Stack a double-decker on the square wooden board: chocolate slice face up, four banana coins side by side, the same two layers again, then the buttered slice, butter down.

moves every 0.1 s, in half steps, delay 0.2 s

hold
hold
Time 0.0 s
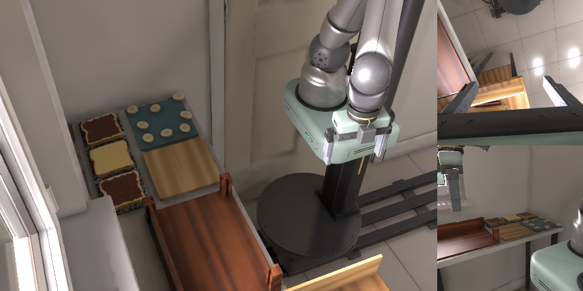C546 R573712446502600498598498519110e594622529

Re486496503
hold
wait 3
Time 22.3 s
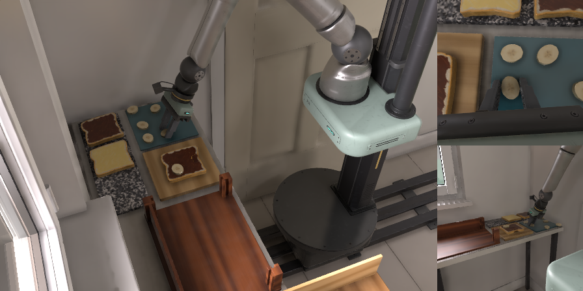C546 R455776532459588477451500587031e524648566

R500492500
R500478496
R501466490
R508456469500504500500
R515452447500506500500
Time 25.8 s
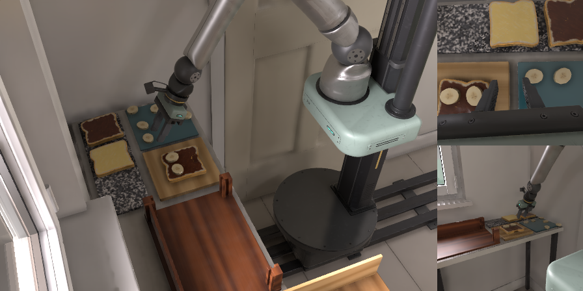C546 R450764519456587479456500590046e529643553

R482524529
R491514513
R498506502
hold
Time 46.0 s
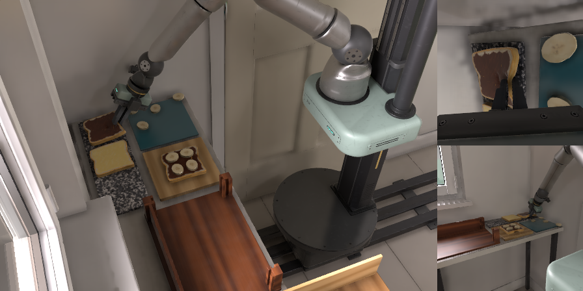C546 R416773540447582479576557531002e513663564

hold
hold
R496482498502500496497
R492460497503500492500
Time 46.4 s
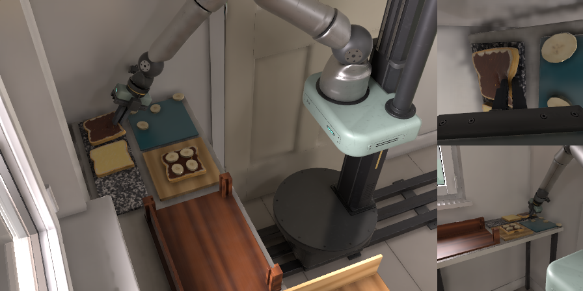C546 R416773540447582479576557531006e513663564

R488438493503500490506
R484426493503500488500
R479416491503500490500
R483410489504500494500
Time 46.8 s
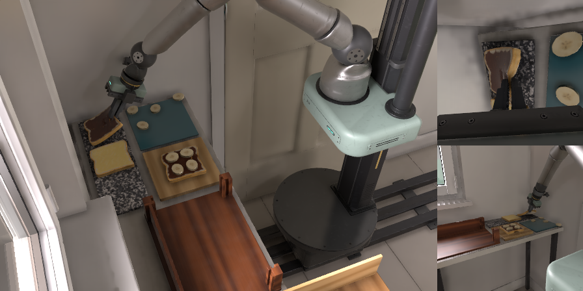C546 R415766540451585481579553532004e515660556

R509414483
R536424474
R561454458500502500500
R574484441500504500500
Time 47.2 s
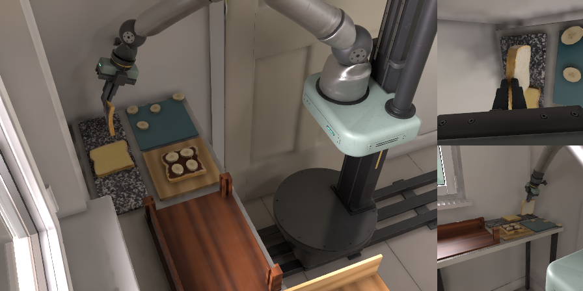C546 R414745536455588482582548533005e520654548

R580498431500504500500
R580500431500504500500
R578500433500504500500
R580498431500504500500
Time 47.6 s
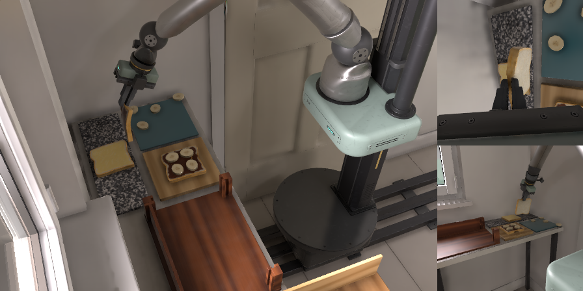C546 R431741524455588484582548530005e532642542

R580498433500504504500
R578498431498504506500
R576500433497504508500
R570500439497504508500
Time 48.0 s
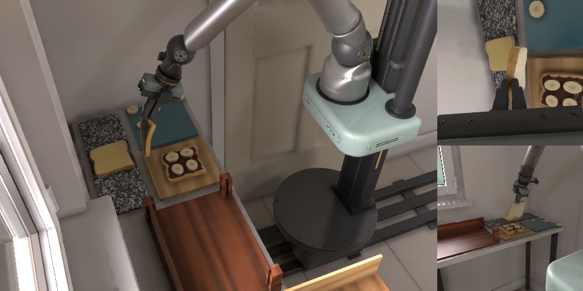C546 R446740511453587485582550528005e545635533

R555498452499504508500
R538498468498502506500
R519500485
R504500498
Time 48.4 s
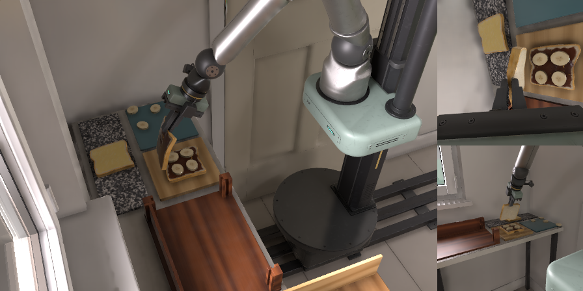C546 R462740497446583484579556524005e557631526

R500500498500500500500
hold
hold
hold
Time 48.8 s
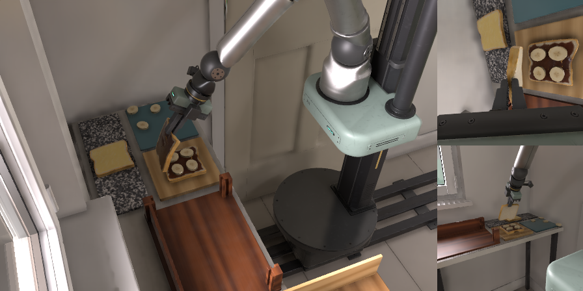C546 R464740496446582484579557524005e559630525

hold
hold
hold
hold
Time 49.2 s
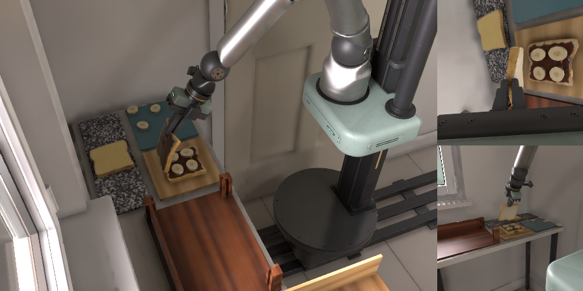C546 R464740496446582484579557524005e559630525

hold
hold
hold
R502520500502500498500
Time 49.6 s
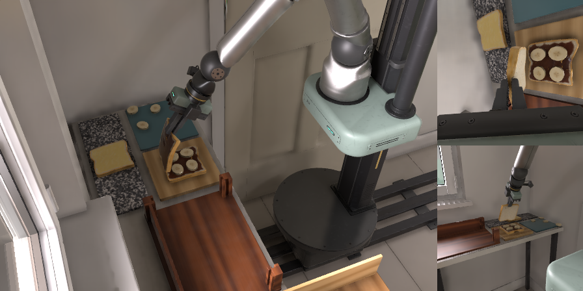C546 R464740496446582484579557524005e559630525

R506538502502500496500
R518544507500500500500
R533540512497500508500
R543540511495500514500
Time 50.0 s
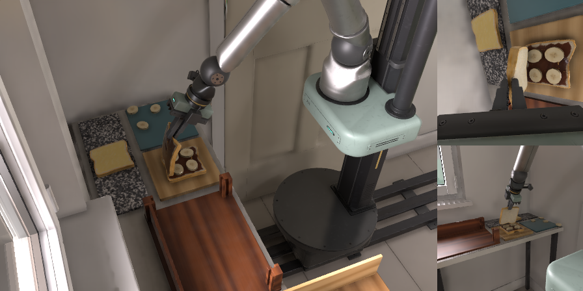C546 R465745496447583484580555524005e557632524

R545540513495500518500
R543542511497500514500
R539548512497500510500
R531550508e471522486
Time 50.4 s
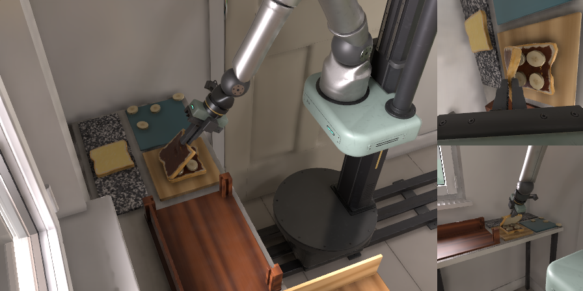C546 R474754499438576482573564522005e554632528

R520548507
R512540503
R506532504500500500514
R506514500
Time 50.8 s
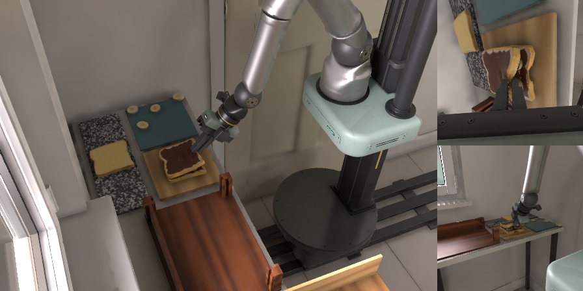C546 R480765501436574481571567522005e548636526

R502500500
hold
R500498500
hold
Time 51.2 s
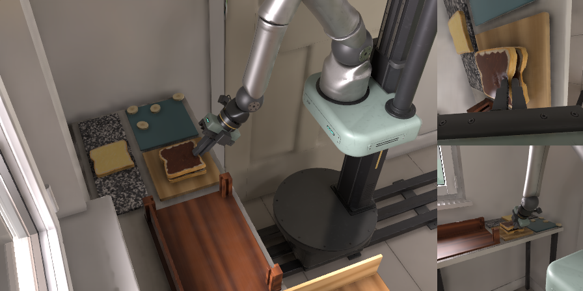C546 R481767501436574481571567522005e545638525

hold
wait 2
R512490505
R523478511502498500500
R507466522512492497500
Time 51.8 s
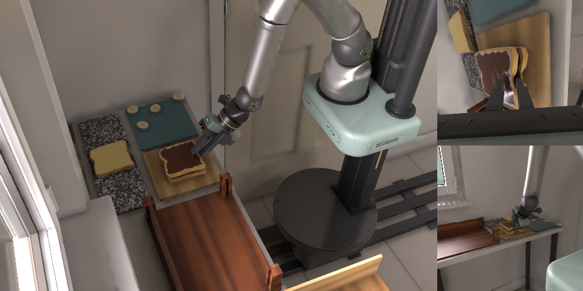C546 R481767501436574481571567522019e545638525

R480462533524484494500
R453476547532476492500
R433494556537472490520
R424502563541472489500
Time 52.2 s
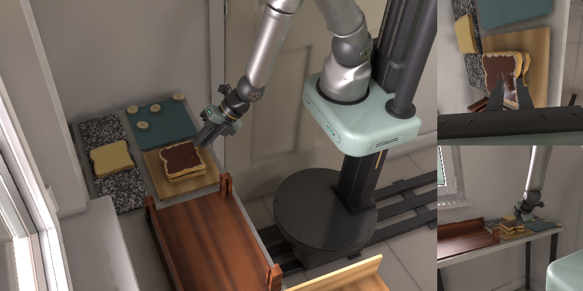C546 R481761506438577484570563532019e552633528

R424502563541470489500
R426502563539470489500
R424506563540472491500
R426510561540472491500
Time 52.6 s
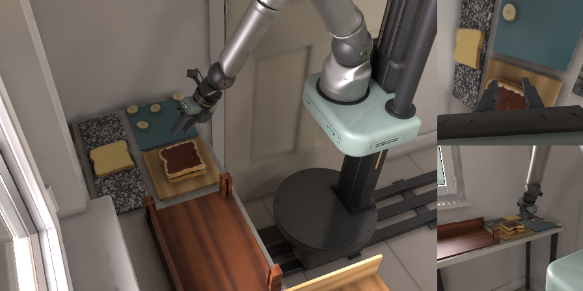C546 R466760518447585495564544564039e547635528

R426518561538472492500
R432528558534476492500
R441534548530480494500
R456532533522486497500
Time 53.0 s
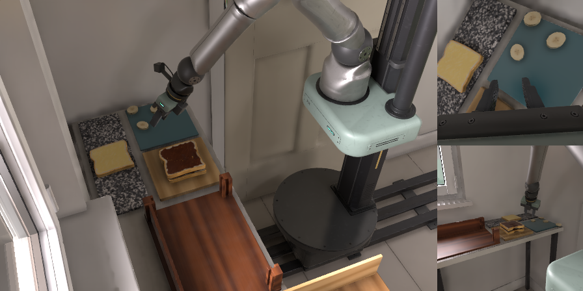C546 R449762532452587510549517585039e537644525

R473526522512492497500
R489514509504496500500
R496504502
R500500500500500500500
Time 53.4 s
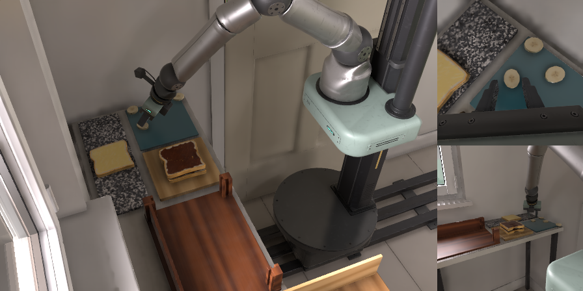C546 R439769540454587519539500592039e528653523

hold
hold
R494512504500496500500
R487526509500494500500
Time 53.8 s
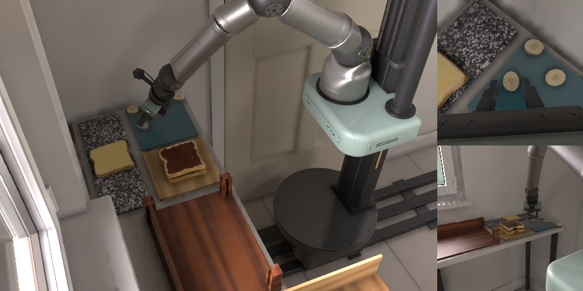C546 R438770541454587519539500592039e528654523

R485530509500496500500
R490526503
R494516500
hold
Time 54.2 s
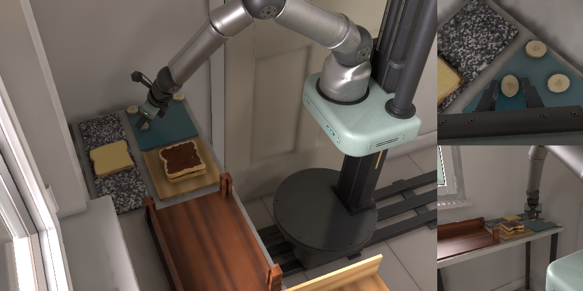C546 R436774542454587518536500593039e524657525

hold
R500500500500498500491
hold
hold
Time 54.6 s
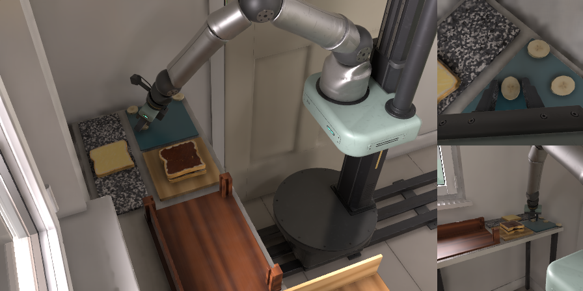C546 R435776542453587518536500593039e523658525

hold
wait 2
R500496500
R502490500
R504474496
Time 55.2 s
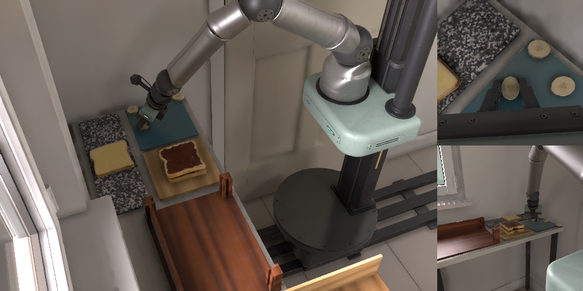C546 R435776542453587517535500594030e523658525

R507458490500496500500
R516438471500490500500
R529430450500484500500
R543444427500478500500
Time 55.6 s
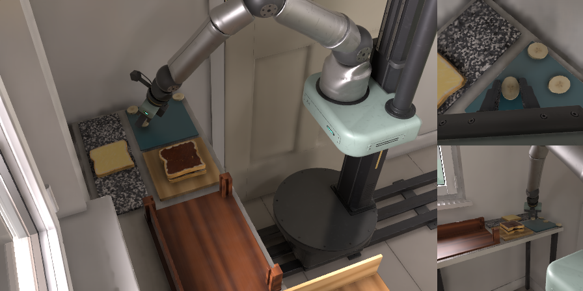C546 R436771541453587517534500594030e526654526

R553468414500472500500
R556488408500470500500
R558498406500472500500
R558502404500472500500
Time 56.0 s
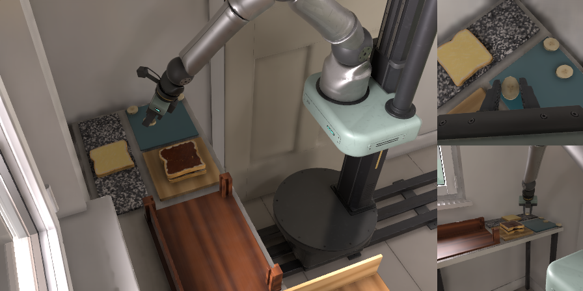C546 R445759526451587509518500598030e537644525

R558504406500470500500
R556504408500472500500
R553504414500474500500
R544502431500480500500
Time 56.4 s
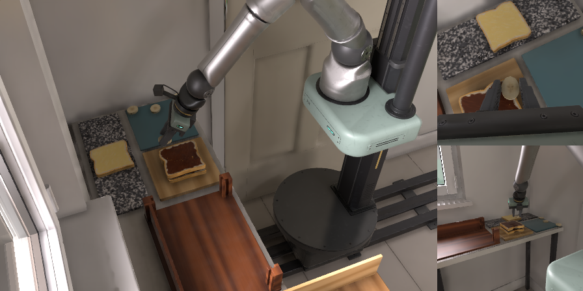C546 R458759506450586498496500600030e546640520

R529502456500486498500
R515502477500492498500
hold
hold
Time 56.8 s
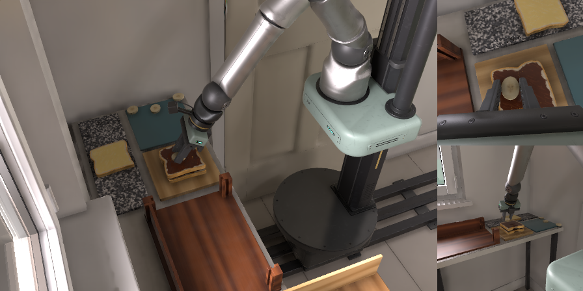C546 R468760491451587490480500598030e551639516

hold
R496512500
R492522499
R490526499
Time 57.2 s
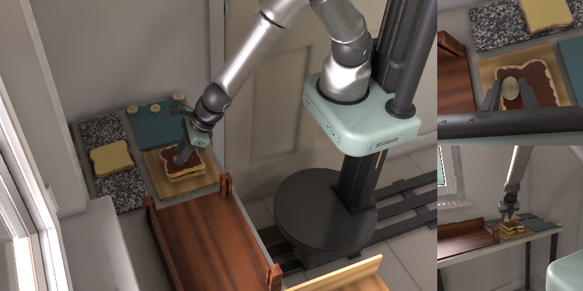C546 R468760490451587490479500598030e551639516

R492522499
R494514498
R498506500500500500507
R500502500
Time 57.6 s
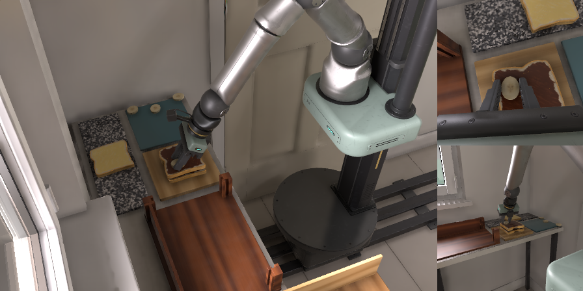C546 R467765490451587490479500598030e548642513

hold
hold
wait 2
R499482510500502502500
R494462524500506502500
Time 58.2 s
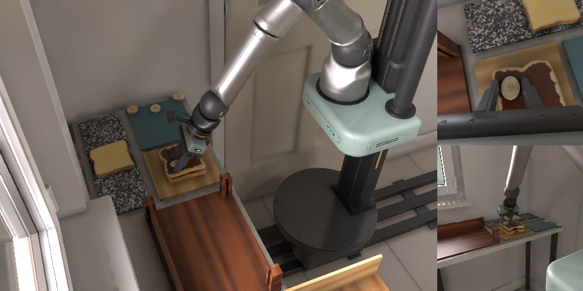C546 R466766490451587490479500598037e547643513

R485458553500510502500
R477464580500514504500
R474478596500518504500
R473492604500518504510
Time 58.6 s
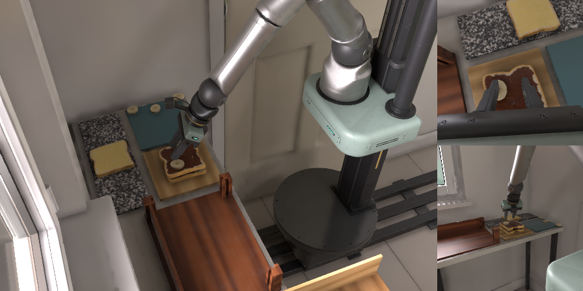C546 R464758498449586493485499599037e550639517

R469498608500518504500
R471500608500520504500
R471502606500520506500
R471504606500518506500
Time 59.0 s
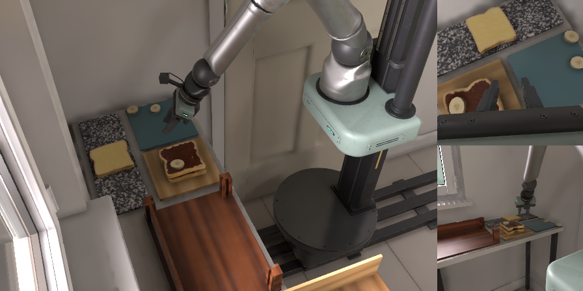C546 R458756518446584499497499600037e547637525

R473512606500518504500
R473524604500518504500
R474540594500516504500
R477548582500512504500e449538511
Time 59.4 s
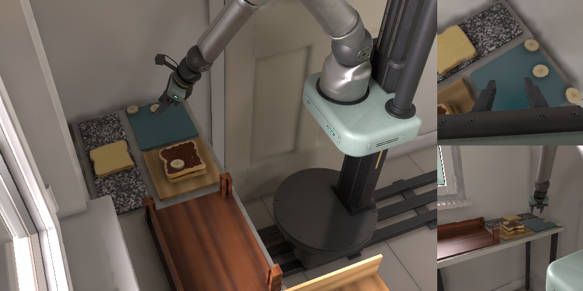C546 R451758544444582508513500599047e541638532

R486546559500508502500e458536503
R490536535500506502500e470528502
R495518518
hold
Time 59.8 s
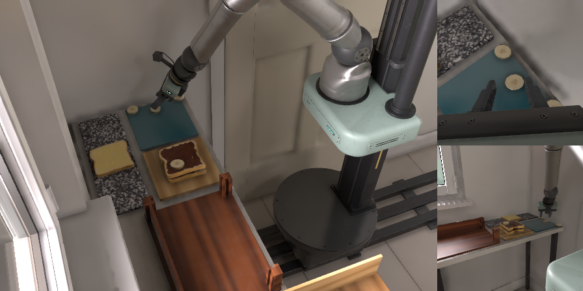C546 R446768560443581512521500598047e530646536

hold
hold
R494514500500504494500
R490526501497506490500
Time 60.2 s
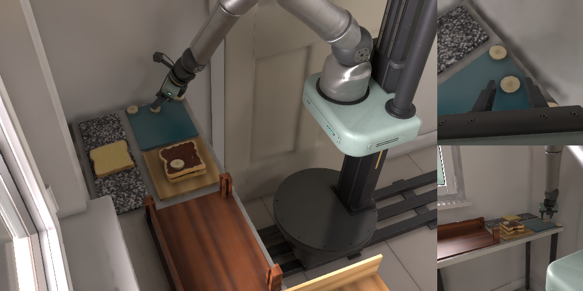C546 R446769561442581513522500598047e528647537

R488530501497506492500
R490526503
R494516500
hold
